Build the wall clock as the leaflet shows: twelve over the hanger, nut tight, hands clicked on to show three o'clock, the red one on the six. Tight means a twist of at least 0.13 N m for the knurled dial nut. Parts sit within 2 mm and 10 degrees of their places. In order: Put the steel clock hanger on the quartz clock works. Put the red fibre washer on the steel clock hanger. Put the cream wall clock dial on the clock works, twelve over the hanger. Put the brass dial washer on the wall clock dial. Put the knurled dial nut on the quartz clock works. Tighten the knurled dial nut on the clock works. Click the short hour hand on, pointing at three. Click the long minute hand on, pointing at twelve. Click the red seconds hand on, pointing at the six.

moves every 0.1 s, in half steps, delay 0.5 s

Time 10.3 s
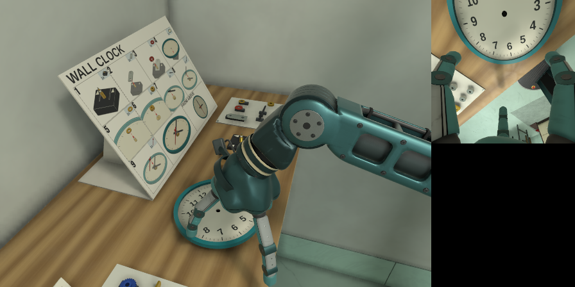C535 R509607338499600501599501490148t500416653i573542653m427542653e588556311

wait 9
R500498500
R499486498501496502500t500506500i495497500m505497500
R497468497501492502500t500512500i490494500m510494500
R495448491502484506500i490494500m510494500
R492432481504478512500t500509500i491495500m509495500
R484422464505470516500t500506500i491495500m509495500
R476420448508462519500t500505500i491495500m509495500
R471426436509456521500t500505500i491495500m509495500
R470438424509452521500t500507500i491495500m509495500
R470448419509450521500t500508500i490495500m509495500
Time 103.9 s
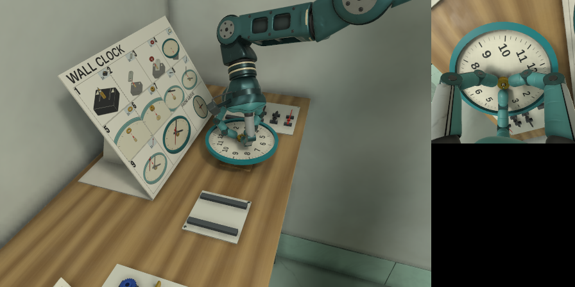C535 R514610411500600500477500597021t500481636i516509636m484509636e561526396

R500502500498608501500
R501502497498616501500i496498498m503498498
R501502497500618500500
R502502499500616500500
R502502499500616500500
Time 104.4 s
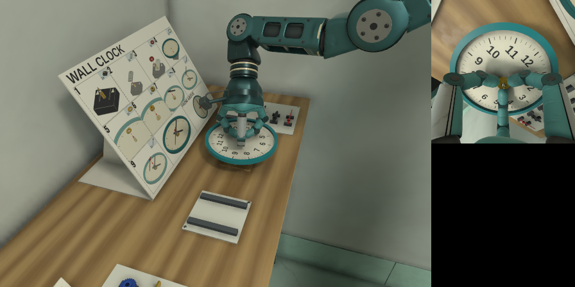C535 R514610411500600500524500597016t500484636i515508637m486508637e573542391

R502502499500616500500
R499502498500606500500
R499502498501566502500
hold
hold
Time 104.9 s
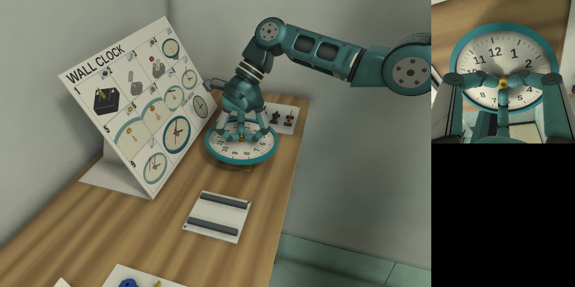C535 R514610411500600499596500530015t500484636i514508636m486508636e587555380

hold
R500502500502498499500t500501499i498499499m502499499
R500502500500486500500t500499500i500500501m499500500
R500502500499448498500i501501500
R500502500499410498500t500498500i502501500m498501500
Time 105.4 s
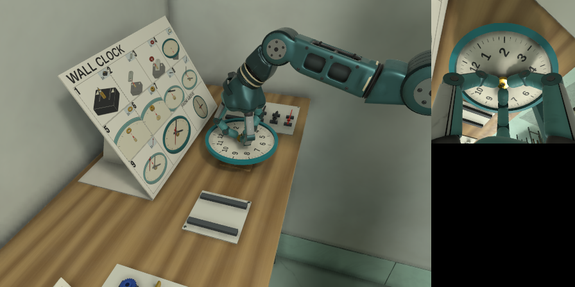C535 R514610411499600499595501470015t500484636i514508636m486508636e589557375

R500504500500388500500
R500502500499384503500
R498498501499384503500
R498498501499384503500
R498498501500384500500
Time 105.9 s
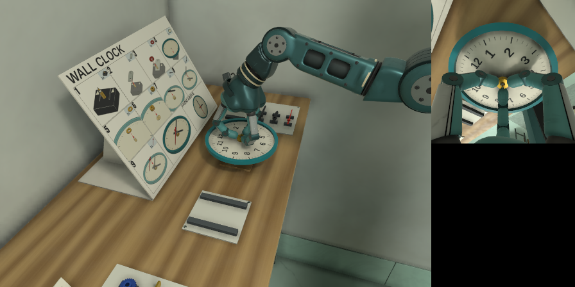C535 R514610411501600499600499504017t500482636i515509636m486508636e588556378

R498498501500388500500
R500498500498406501500
R500500500498426501500m499500500
R500500500500438500500
R500498500500448500500
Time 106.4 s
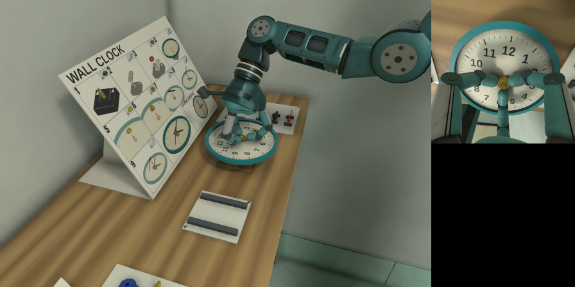C535 R514610411500600500547500588020t500482636i516509636m485509636e576545389

R502500499500470500500t500500501
hold
R502502499502498499500
hold
R502498499500500500500
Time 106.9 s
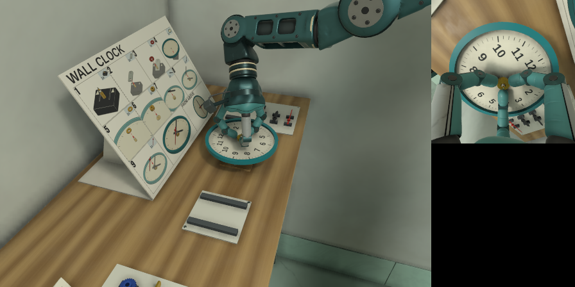C535 R514610411500600499485501599020t500482635i516509636m484509636e565531395

hold
R501502502
hold
hold
hold
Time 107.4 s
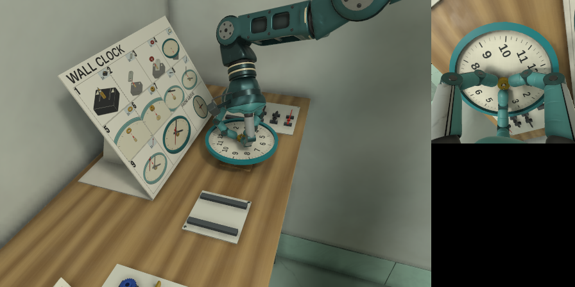C535 R514610411500600500476500597020t500482636i516509636m484509636e561525396

R500498500500504500500t500504500i497498500m503498500
R500498500500512500500t500505500i496498500m504498500
R500500500500536500500t500505500
R502502499500560500500t500500499i499500500m501500500
R502502499500574500500t500501498i497498498m503498498
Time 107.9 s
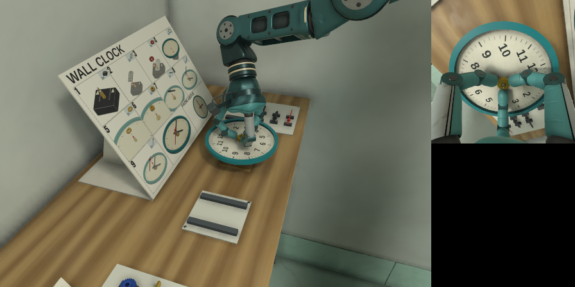C535 R514610411500600500477500597020t500482636i516509636m484509636e560524396

R500502500500590500500t500502497i495497496m504498497
R500502500500606500500
R502502499500614500500t500502499
R502502499500616500500
R502502499500618500500
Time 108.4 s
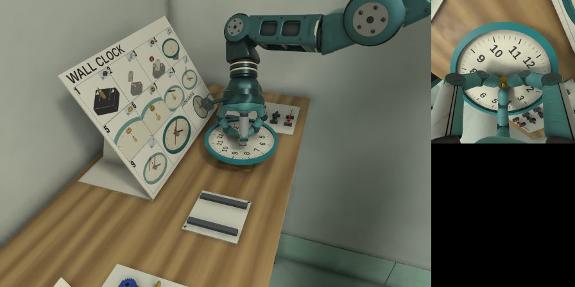C535 R514610411500600500514500599016t500484636i515508637m486508636e570538392

R502502499500618500500
R502502499500616500500
R500502500501612502500
R500502500501574502500
R500502500501532502500
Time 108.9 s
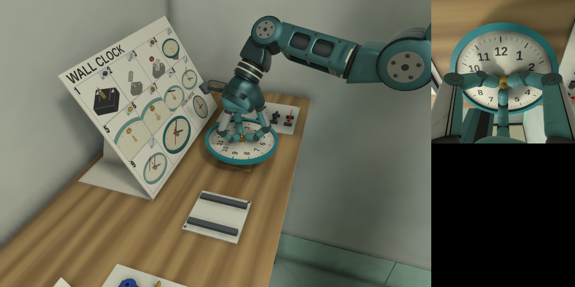C535 R514610411501600500590499543015t500484635i514508636m486508636e584553382

hold
Rt500503499i494497496m505497496
Ri495497497m505497497
R500502500500496500500t500501500i498499499m502499499
R500502500500488500500t500499500i501500500m499500500
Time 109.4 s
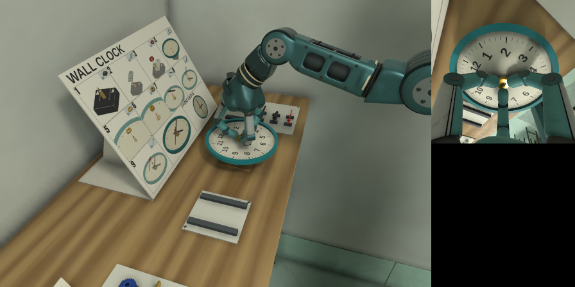C535 R514610411500600499595500470015t500484636i514508636m486508636e589557375

R502504499499452498500t500498500i501501500m499501500
R503504501499412498500i502501500m498501500
R501502502500390500500t500498500
R498500501499386503500
R498498501499384503500
R498498501499384503500
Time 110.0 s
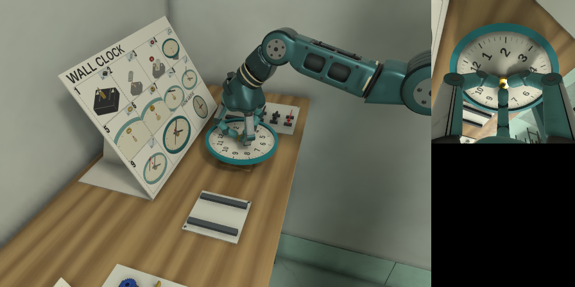C535 R514610411499600499596501473015t500484636i514508636m486508636e589557375

R498498501501384502500
R498500501500388500500m499500500
R500498500500404500500
R500498500498424501500
R502500499500436500500t500500501
